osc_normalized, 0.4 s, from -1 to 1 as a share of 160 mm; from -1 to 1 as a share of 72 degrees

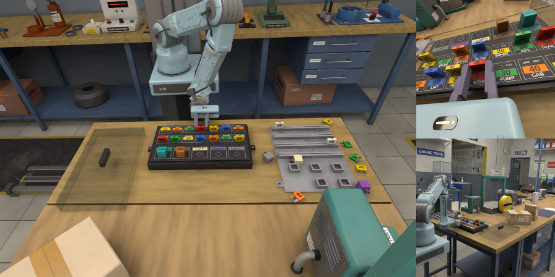R 508 125 913, 98 -3 -18, -3 -100 1, 26. Base. Camera 1229 185 1485, -75 -3 -66, 1 100 -5

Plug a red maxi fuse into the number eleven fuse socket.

[-0.001, -0.001, 0.019, 0.000, 0.000, 0.000, -0.01, 0.000, 0.000, 0.000]
